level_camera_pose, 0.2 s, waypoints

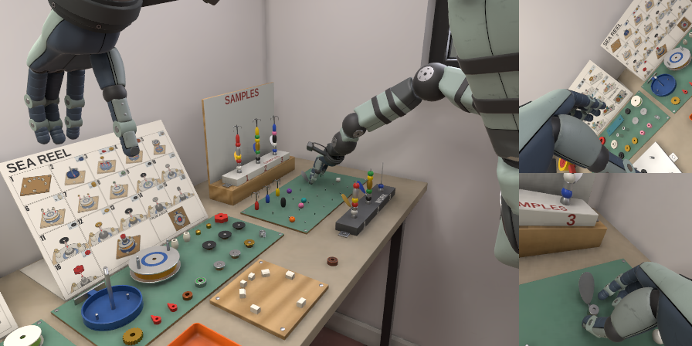R 159 489 1205, -43 90 5, 10 -1 100, 15, tips 13 20 105, 13 59 106, 6 36 62, -8 34 55. L -152 96 349, 1 100 -1, 81 -1 -59, 81, tips 13 10 103, 18 -89 104, 3 -89 105, -11 -90 102. Base. Camera 1294, -1 36 93, 100 3 0
R540622551457590505510499600015t500500500i500500500m500500500r500500500 L462524337501600499581499441081t500500500i500500500m500500500r500500500 B500500500

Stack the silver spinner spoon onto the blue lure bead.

Ri499499500
